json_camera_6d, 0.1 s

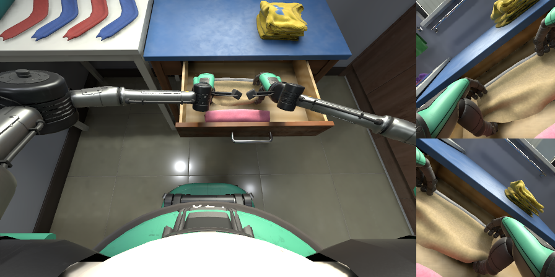R 203 -194 624, -6 13 99, -1 -99 13, 67, tips 15 5 124, 21 88 125, 4 88 125, -13 88 122, -28 91 109. L 7 -192 624, 5 14 99, 0 99 -14, 68, tips 15 -5 124, 21 -88 125, 4 -88 126, -13 -88 122, -27 -89 109. Base. Head 0 56. Camera 1178, 0 -36 -93
{"right": {"position": [0.203, -0.194, 0.624], "rotation": [-0.998, -0.002, -0.059, -0.006, -0.991, 0.132], "gripper": 0.067, "thumb": [0.015, 0.005, 0.124], "index": [0.021, 0.088, 0.125], "middle": [0.004, 0.088, 0.125], "ring": [-0.013, 0.088, 0.122], "little": [-0.028, 0.091, 0.109]}, "left": {"position": [0.007, -0.192, 0.624], "rotation": [0.999, -0.009, -0.052, 0.002, 0.991, -0.137], "gripper": 0.068, "thumb": [0.015, -0.005, 0.124], "index": [0.021, -0.088, 0.125], "middle": [0.004, -0.088, 0.126], "ring": [-0.013, -0.088, 0.122], "little": [-0.027, -0.089, 0.109]}, "base": [0.000, 0.000, 0.000], "head": [-0.001, 0.977]}

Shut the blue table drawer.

{"right": {"position": [0.203, -0.192, 0.624], "rotation": [-0.998, -0.002, -0.059, -0.006, -0.991, 0.132], "gripper": 0.067, "thumb": [0.015, 0.005, 0.124], "index": [0.021, 0.089, 0.125], "middle": [0.004, 0.087, 0.125], "ring": [-0.013, 0.088, 0.122], "little": [-0.028, 0.091, 0.109]}, "left": {"position": [0.008, -0.190, 0.624], "rotation": [0.999, -0.009, -0.052, 0.002, 0.990, -0.138], "gripper": 0.069, "thumb": [0.015, -0.005, 0.125], "index": [0.021, -0.088, 0.125], "middle": [0.004, -0.089, 0.126], "ring": [-0.013, -0.088, 0.122], "little": [-0.028, -0.090, 0.109]}, "base": [0.000, 0.000, 0.000], "head": [-0.001, 0.975]}
